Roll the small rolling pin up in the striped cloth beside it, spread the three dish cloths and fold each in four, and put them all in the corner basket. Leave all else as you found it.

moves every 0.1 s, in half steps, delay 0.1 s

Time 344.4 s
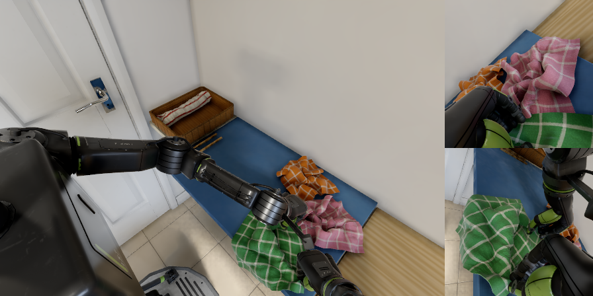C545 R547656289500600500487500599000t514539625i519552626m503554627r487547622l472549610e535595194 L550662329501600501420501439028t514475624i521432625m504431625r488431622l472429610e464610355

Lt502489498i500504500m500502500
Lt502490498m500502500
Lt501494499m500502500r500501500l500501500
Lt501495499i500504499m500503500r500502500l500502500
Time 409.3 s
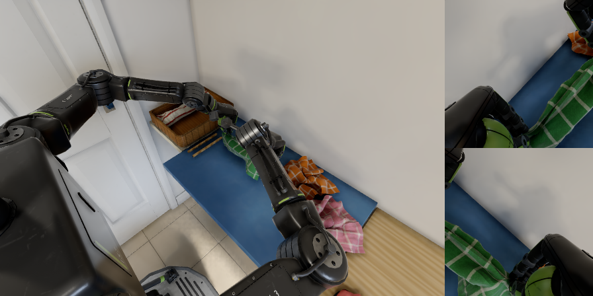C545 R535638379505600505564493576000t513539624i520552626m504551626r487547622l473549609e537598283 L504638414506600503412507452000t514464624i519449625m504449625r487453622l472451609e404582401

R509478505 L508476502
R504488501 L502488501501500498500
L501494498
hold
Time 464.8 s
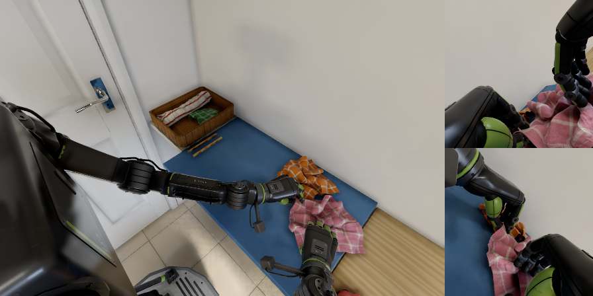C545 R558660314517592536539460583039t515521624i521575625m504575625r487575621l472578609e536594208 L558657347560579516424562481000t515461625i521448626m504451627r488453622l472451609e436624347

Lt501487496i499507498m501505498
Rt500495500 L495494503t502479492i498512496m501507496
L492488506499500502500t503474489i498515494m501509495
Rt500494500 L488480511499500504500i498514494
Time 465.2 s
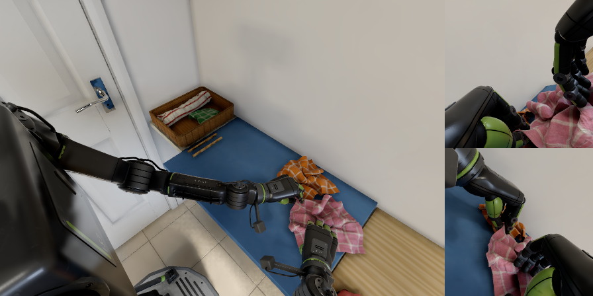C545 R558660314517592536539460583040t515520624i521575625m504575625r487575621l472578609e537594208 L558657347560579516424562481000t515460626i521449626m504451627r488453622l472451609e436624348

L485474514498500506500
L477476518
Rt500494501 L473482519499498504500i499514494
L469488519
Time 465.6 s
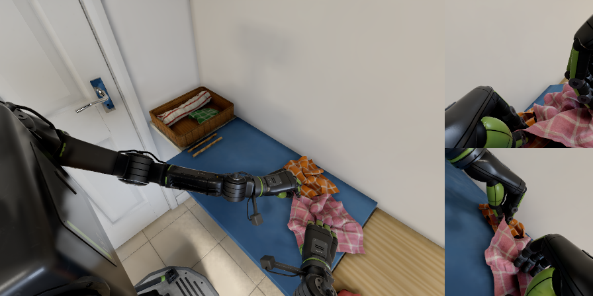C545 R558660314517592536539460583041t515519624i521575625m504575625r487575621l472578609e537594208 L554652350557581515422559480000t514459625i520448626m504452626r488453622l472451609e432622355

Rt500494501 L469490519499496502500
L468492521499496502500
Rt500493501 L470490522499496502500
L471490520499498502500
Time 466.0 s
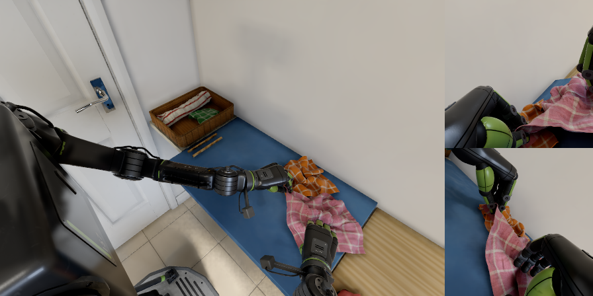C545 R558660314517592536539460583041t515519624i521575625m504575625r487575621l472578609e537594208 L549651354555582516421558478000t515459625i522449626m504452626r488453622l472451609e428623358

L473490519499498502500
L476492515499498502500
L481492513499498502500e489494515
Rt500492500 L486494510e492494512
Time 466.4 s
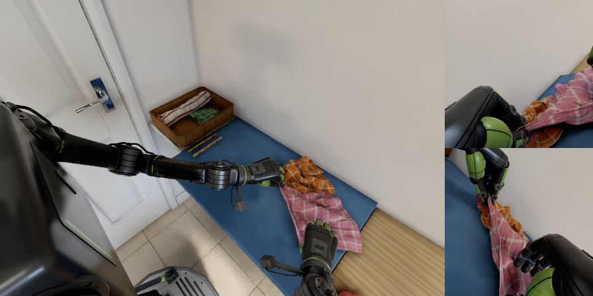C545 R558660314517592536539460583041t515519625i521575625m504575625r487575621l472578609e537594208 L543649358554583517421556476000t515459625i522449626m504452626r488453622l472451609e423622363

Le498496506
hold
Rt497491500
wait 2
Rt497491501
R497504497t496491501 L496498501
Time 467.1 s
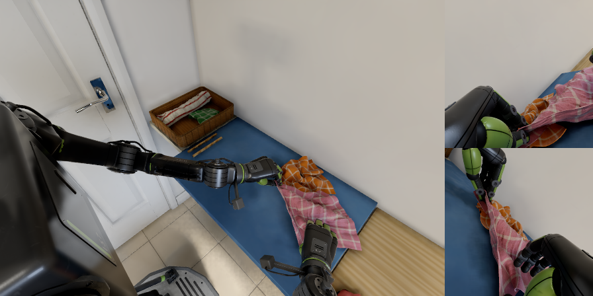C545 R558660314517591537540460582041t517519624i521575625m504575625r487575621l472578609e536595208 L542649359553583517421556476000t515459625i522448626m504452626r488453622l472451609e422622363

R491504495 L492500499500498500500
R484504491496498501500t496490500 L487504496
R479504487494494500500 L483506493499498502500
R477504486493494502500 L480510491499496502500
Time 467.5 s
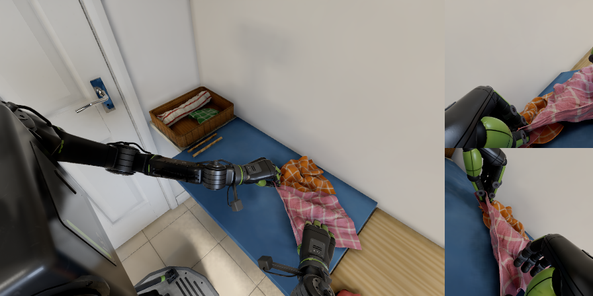C545 R556660313516592535538461584042t515518624i521575625m504575625r487575621l472578609e537593207 L540650358552583517421555475000t515459625i522448626m504452626r488453622l472451609e421623362

R475506486493494502500 L478510491
R473506487493494502500 L478508489499498502500
R473506487493494502500t498491501e507486498 L478508491499496502500
R475506488495494503500e507486498 L480510491
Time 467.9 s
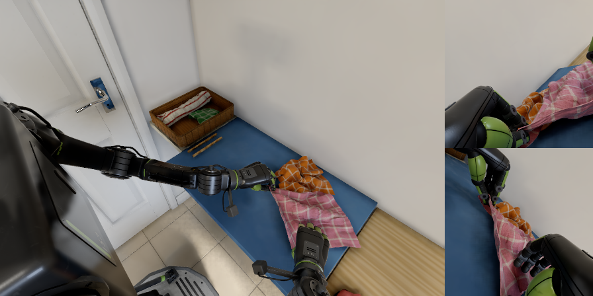C545 R551660311514594532535465587042t513518624i521575625m504575625r487575621l472578609e537592206 L536652356551584518420554473000t515459625i522448626m504452626r488453622l472451609e418625361

R476506488495494503500t500491501 L482510492499498502500
R478506489495496503500 L483506493499498502500
R482506490496496501500 L486506491
R486506491t501491500 L489504494
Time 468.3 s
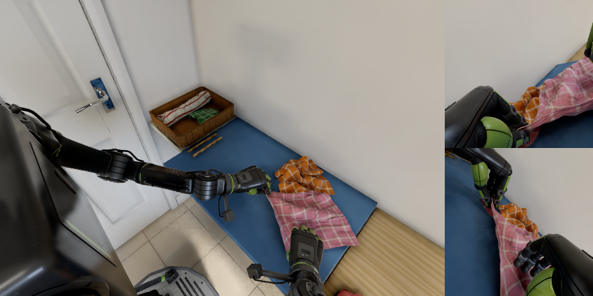C545 R547660309511595530532468589042t513518625i521575625m504575625r487575621l472578609e539588206 L532655354550585519420553471000t515459625i522448626m504452626r488453622l472451609e415627358

R491506495t502491500
R495506496497500501500
Rt502492501
Rt502492501
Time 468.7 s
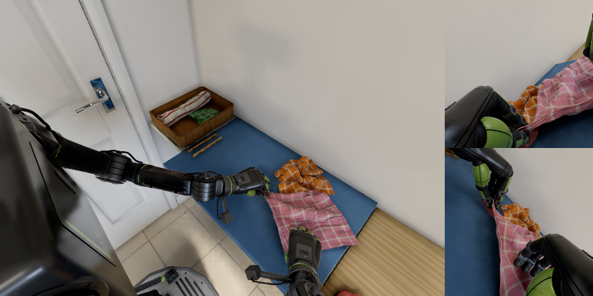C545 R546660309511595529532469590043t514517624i521575625m504575625r487575621l472578609e539588206 L532655353550585519420553471000t515459625i522448626m504452626r488453622l472451609e414627358

R496506499t502493501 L498498499
R498508499495502503500 L499498497
R498508499488504505500t503493501 L499498496e506498502
R499510502483504507500 L502498494e506498500
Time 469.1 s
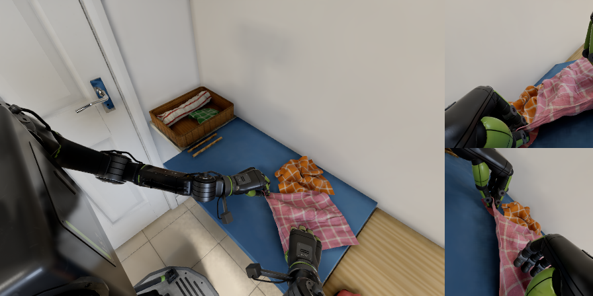C545 R547660309509596525534473590043t515517625i521575625m504575625r487575621l472578609e540587207 L532655353550585519420553471000t515459625i522448626m504452626r488453622l472451609e415627358

R499512502480504508500t502494500 L502498492e508500496
R499512502479504508500 L501500490e506502494
R498512499479504508500 L501500490e506502496
R500512500479504508500t502495500 L501500492
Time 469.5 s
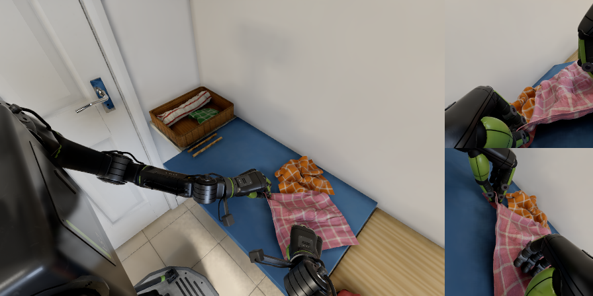C545 R547662309504599511537489592044t516516624i521575625m504575625r487575621l472578609e545583214 L533655351550585519420553471000t515459625i522448626m504452626r488453622l472451609e416627357

R500512500481504507500t501500500m500499500r501495500l500494500 L501498492
R498510499486504506500t500507500i500497500m500498500 L500498494
R497508497491502503500t500512498i500495499m500497499 L499498496
Rt500513498i500495499m500497499
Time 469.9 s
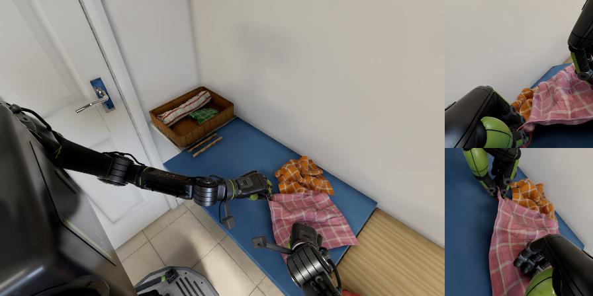C545 R547663309500600500540500592041t515518624i521574625m504574625r488571621l472573609e546582218 L533655350550585519420553471000t515459625i522448626m504452626r488453622l472451609e416627357

Rt500508499i500497500m500497500r500498500l500498500
Rt500501501r500497500l500497500
Rt500498501r500497500
Rm500499501r500497500l501497500
Rt500504500i500496500m500497500r500497500l501497500
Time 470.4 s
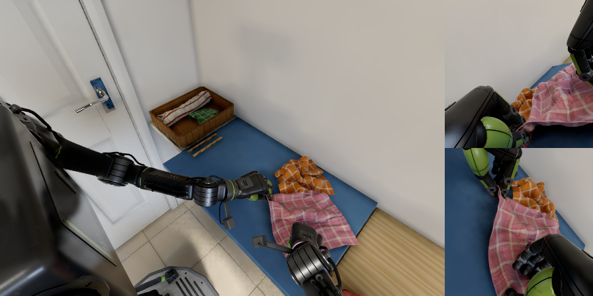C545 R547663310500600500540500592028t516527623i521570625m504570625r488567621l472569609e547582219 L533656350550585519420553471000t515459625i522448626m504452626r488453622l472451609e416627356

Rt501512497i500492499m500495499
Rt501517495i500490498m500493498r500498500l500498500
Rt501515496i499491498m500493499r500497500l500497500
Rr500497500l500497500
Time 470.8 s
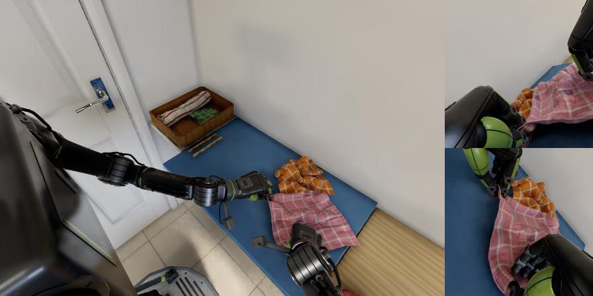C545 R547663309500600500540500592008t516540620i521561623m504564624r488565621l473566609e547582219 L533656350550585519420553471000t515459625i522448626m504452626r488453622l472451609e416627356

Rt500505499i500495499m500496500r500496500l500496500
Rt500505499i500495499m500496500r500496500l500496500
hold
Rt500506498i500494499m500497500r500497500l500497500
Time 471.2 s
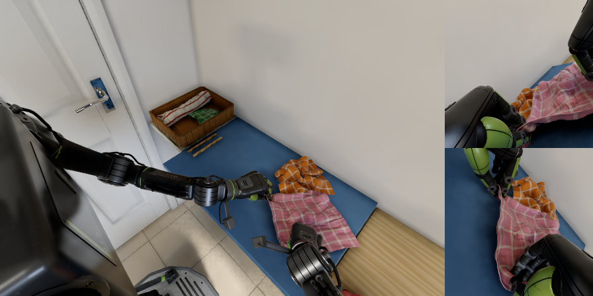C545 R547663309500600500540500592000t517544620i521558623m504558623r488559621l473561609e547582219 L533656350550585519420553471000t515459625i522448626m504452626r488453622l472451609e416627356

Rt500507498i500493499m500497500r500497500l500497500
Ri500492498
Rt500508497i500492498m501497500r500497500l500497500
Rt500509496i500491497r500497500
Rm500497499l500498500
Rt500510496i499491497
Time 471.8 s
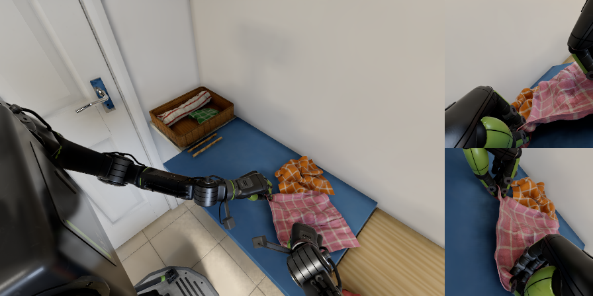C545 R547663309500600500540500592000t517544621i521557624m504555624r488554621l472556609e547582219 L533656350550585519420553471000t515459625i522448626m504452626r488453622l472451609e416627356

Rm500497499l500499500
Rr500499500
Rt500511496i499490497m500497499l500499500
hold
Rr500499500l500499500
Rm501496499l500499500
Rt501512495i500489496r500499500
Rl500499500
hold
R498500499r500499500 L497496501
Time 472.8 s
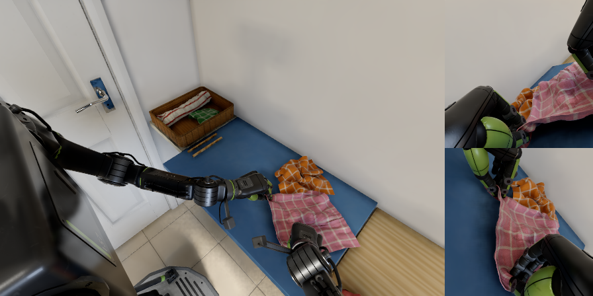C545 R547663309500600500540500592000t517544621i521557625m504554625r488552621l472554609e547582219 L533656350550585519420553471000t515459625i522448626m504452626r488453622l472451609e416627356

R498492499 L497490503
R497482501 L496484507499500502500
R499470504 L493478510
R500464506 L490476512499500502500
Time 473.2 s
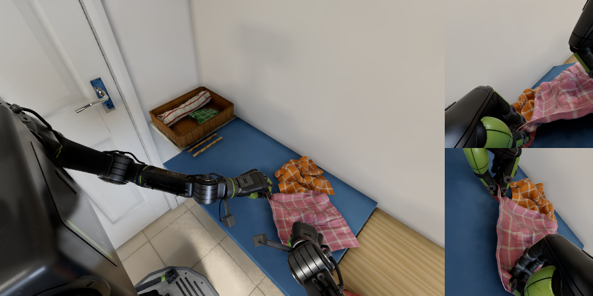C545 R548660310500600499540500592000t517544621i521557625m504554625r488551621l472553609e547581218 L533653351549585519420552471000t515459625i522448626m504452626r488453622l472451609e416626358

R500464506 L490476512
R498466506 L493476510497500501500
R498466506 L493478508497500503500
R501472504 L493482510
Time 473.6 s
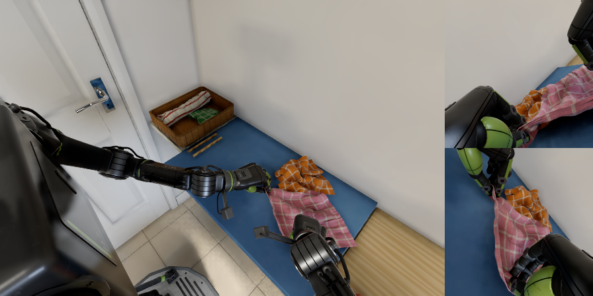C545 R548653311500600499540500592000t517544621i521557625m504554625r488551621l472553609e548578218 L532648353548586517419551470000t515459625i522448626m504452626r488453622l472451609e416625362

R501478504 L493484508
R497484503 L496488505
R497490501
hold
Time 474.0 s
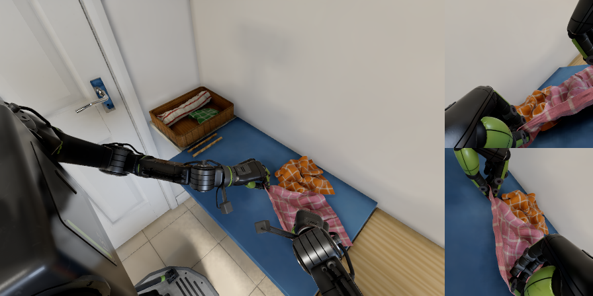C545 R548650312500600499540500592000t517544621i521557625m504554625r488551621l472553609e548577218 L531646354547587517419550470000t515459625i522448626m504452626r488453622l472451609e416624363

hold
hold
R500484506 L496486505500498500500
R503468511502498501500 L494470511
R503450518503496499500 L496454520499496502500
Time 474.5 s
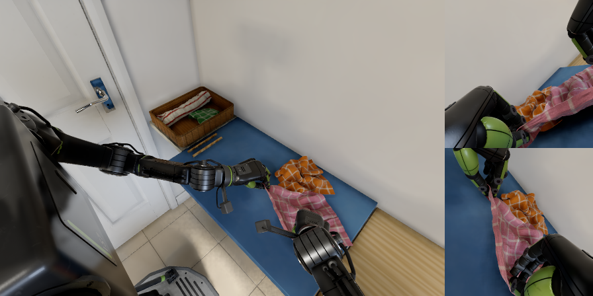C545 R549648313500600500540500592000t517544621i521557625m504554625r488551621l472553609e549575218 L531645355547586518419550470000t515459625i522448626m504452626r488453622l472451609e416623364

R505440523503496499500 L495446523e514476528
R507436525503496499500 L495442523499496502500e514474530
R507436525503496499500 L495442523499496502500
R505436525503496499500 L495442522499496504500
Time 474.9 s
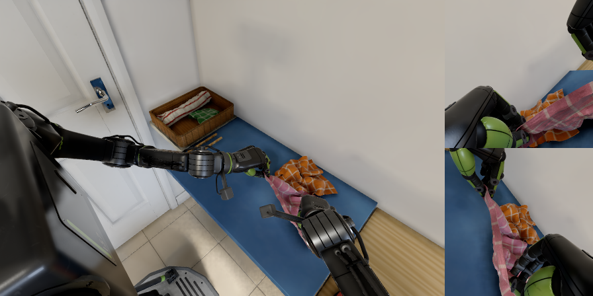C545 R551636317501600502537498593000t517544621i521557625m504554625r488551621l472553609e550571220 L531633360545587519419549467000t515459625i522448626m504452626r488453622l472451609e418618370

R505434525503496499500e508474513 L495440523499496502500
R504434527505496497500e508474515 L493440523499494502500
R502436528505496497500e507478517 L490442524499494502500
R495438530503496499500e508480521 L483442526499494502500
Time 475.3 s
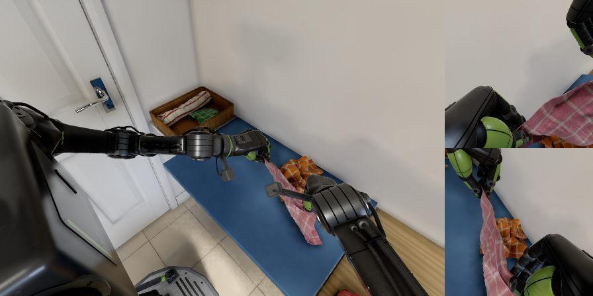C545 R552624322502600504535496594000t517544621i521557625m504554625r488551621l472553609e551567222 L530623364543588519420547464000t515459625i522448626m504452626r488453622l472451609e421615373

R488440532503494499500e508478528 L477444526499494504500
R485440533503494499500 L474442528499494504500
R486440531503496499500 L474442528499494504500
R483438532503496499500 L473442527499494502500
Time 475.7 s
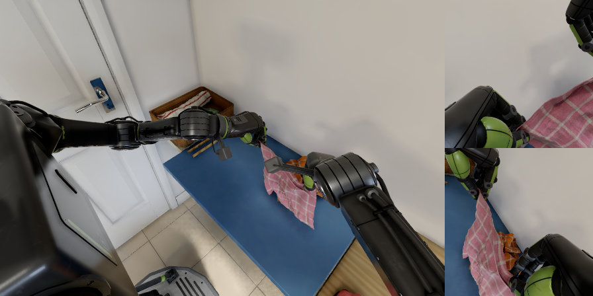C545 R551611329502600506531493595000t517544621i521557625m504554625r488551621l472553609e553562227 L526611369540589520420545460000t515459625i522448626m504452626r488453622l472451609e422610378

R483440532504496499500 L473442525499492502500
R485440533504496499500 L475444526499492504500
R487446536503496499500 L476448530499494504500e503468524
R485464548503496499500 L476464543499494502500e483474526
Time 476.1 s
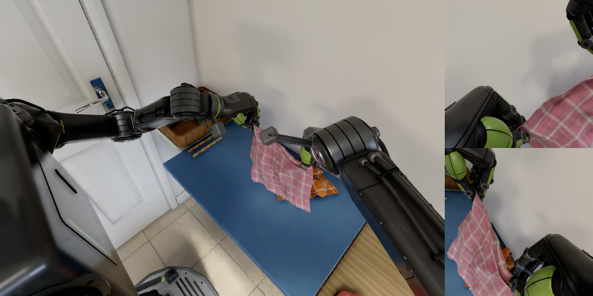C545 R548597337503600509528490596000t517544621i521557625m504554625r488551621l472553609e554557236 L520598376537590522421543455000t515459625i522448626m504452626r488453622l472451609e423603383

R481482559503496499500 L474484555
R481492565 L474494561500496500500
R481494565503498499500 L475496559500496500500
R482494563503498499500e494494563 L475494557500496500500
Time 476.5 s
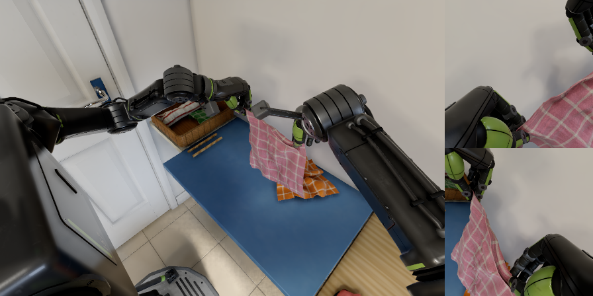C545 R545594348503599510526489596000t517544621i521557625m504554625r488551621l472553609e554556246 L516594386536591522423542453000t515459625i522448626m504452626r488453622l472451609e418600387

R482494563503496499500e490490564 L477492558500496500500
R484492564e488496563 L477492558500496500500
R484494562503498499500e485500560 L477494558500496500500
R488492563504498499500 L481492559501496498500
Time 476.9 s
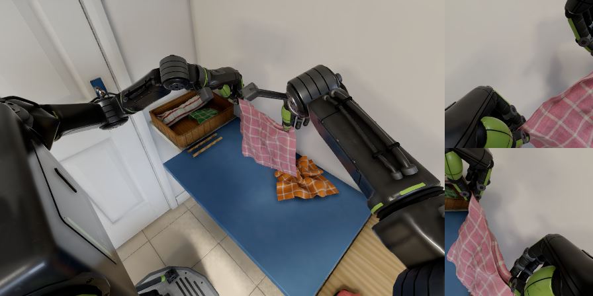C545 R541593365503599512523488597000t517544621i521557625m504554625r488551621l472553609e551554263 L510593400535591523424542450000t515459625i522448626m504452626r488453622l472451609e408597390

R493494561 L489496555
R514494555 L510494554e501482504
R533502548 L532502550500498500500e523484501
R541504543 L540502544
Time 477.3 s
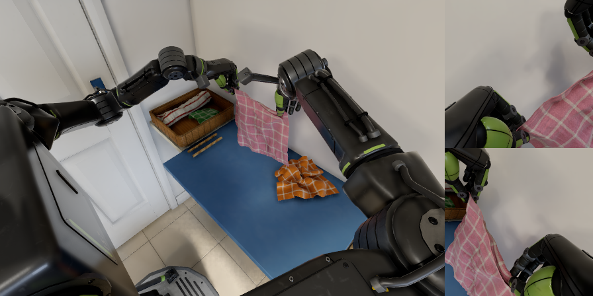C545 R541592376503599513522487597000t517544621i521557625m504554625r488551621l472553609e548554271 L509593411535591524425542449000t515459625i522448626m504452626r488453622l472451609e406596392

R538504537 L537504537
R528498530 L528500530
R519496521 L519498521
R510498509 L510496509
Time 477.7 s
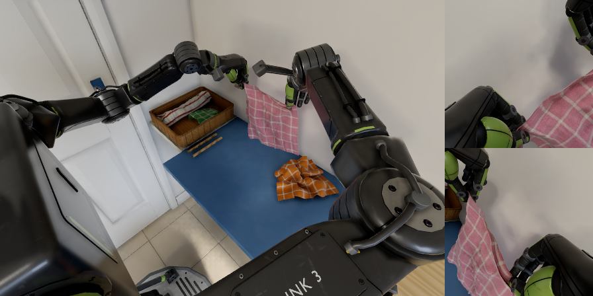C545 R550593386503599513522487597000t517544621i521557625m504554625r488551621l472553609e543555281 L517594421535591524425542449000t515459625i523448626m504452626r488453622l472451609e413593392

R502498501
hold
L499498496
hold
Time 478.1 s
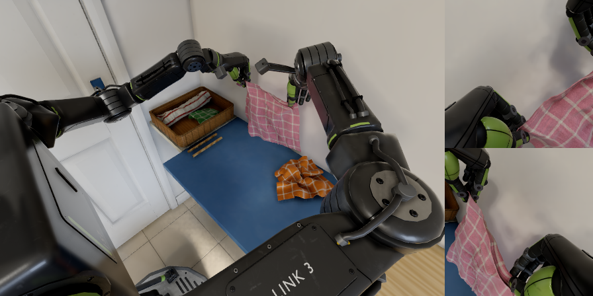C545 R551593387503599513522486597000t517544621i521557625m504554625r488551621l472553609e543556281 L518594422535591524425542449000t515459625i523448626m504452626r488453622l472451609e414593392

hold
R499498496500498500500 L499498496
R500498494
hold
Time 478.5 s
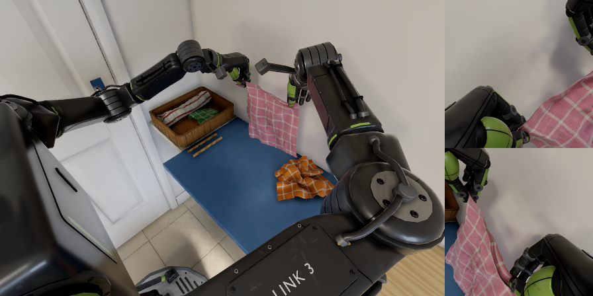C545 R551594387503599513522487597000t517544621i521557625m504554625r488551621l472553609e543556281 L518594422535591524425542449000t515459625i523448626m504452626r488453622l472451609e414593392

hold
R499498496
hold
hold
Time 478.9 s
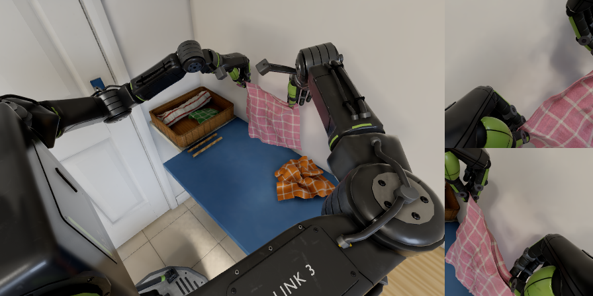C545 R551594387503599513522487597000t517544621i521557625m504554625r488551621l472553609e543556281 L518594422535591524425542449000t515459625i523448626m504452626r488453622l472451609e414593392

L501496496
hold
hold
hold
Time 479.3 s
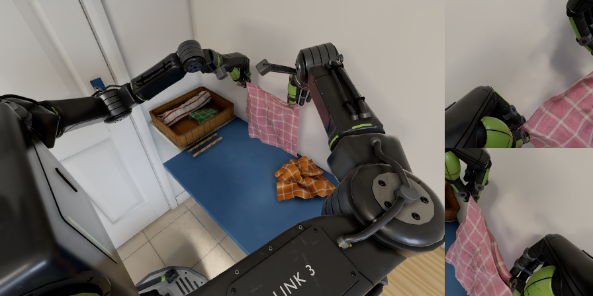C545 R551594387503599513522487597000t517544621i521557625m504554625r488551621l472553609e543556281 L518594422535591524425542449000t515459625i523448626m504452626r488453622l472451609e414593392

hold
hold
hold
hold
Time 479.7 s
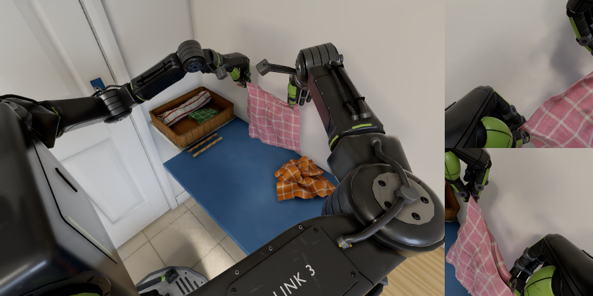C545 R551594387503599513522487597000t517544621i521557625m504554625r488551621l472553609e543556281 L518594422535591524425542449000t515459625i523448626m504452626r488453622l472451609e414593392

hold
hold
hold
hold
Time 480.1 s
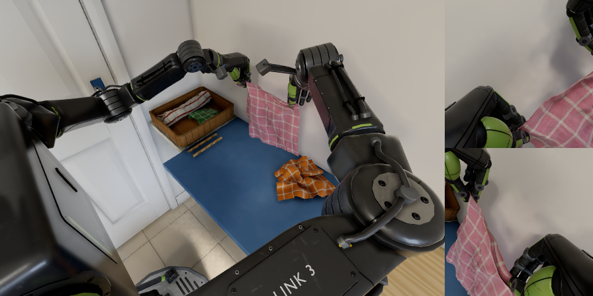C545 R551594387503599513522487597000t517544621i521557625m504554625r488551621l472553609e543556281 L519594422535591524425542449000t515459625i523448626m504452626r488453622l472451609e414593392

hold
hold
hold
hold
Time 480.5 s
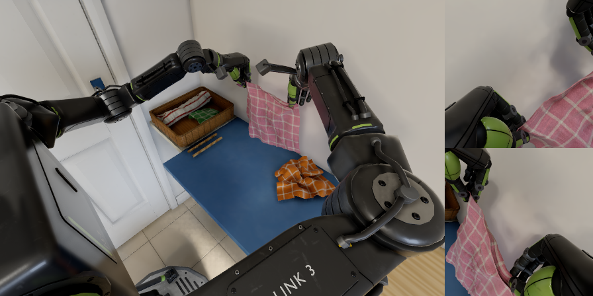C545 R551594387503599513522487597000t517544621i521557625m504554625r488551621l472553609e543556281 L518594422535591524425542449000t515459625i523448626m504452626r488453622l472451609e414593392

hold
hold
hold
hold
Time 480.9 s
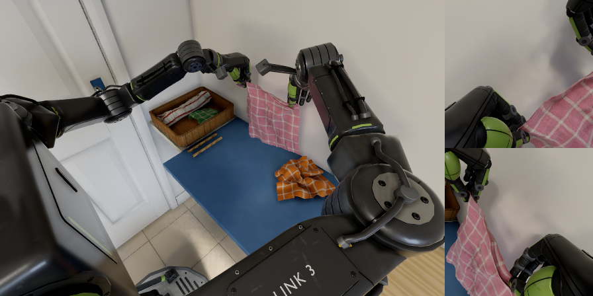C545 R551594387503599513522487597000t517544621i521557625m504554625r488551621l472553609e543556281 L518594422535591524425542449000t515459625i523448626m504452626r488453622l472451609e414593392

hold
R500506506 L497506503
R501518517498498499500 L496516513500498500500
R502528528 L495526523
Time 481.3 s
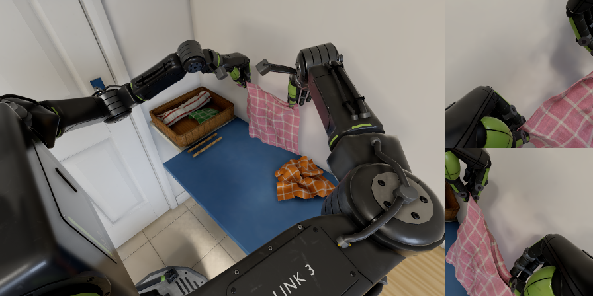C545 R551595388503599513521487597000t517544621i521557625m504554625r488551621l472553609e542557283 L518595423535591524425542449000t515459625i523448626m504452626r488453622l472451609e414594391

R502534534497496501500 L493530527500496500500
R499538529497496501500 L491534522
R494540519 L488536513500496500500
R486538498498498499500 L480538496
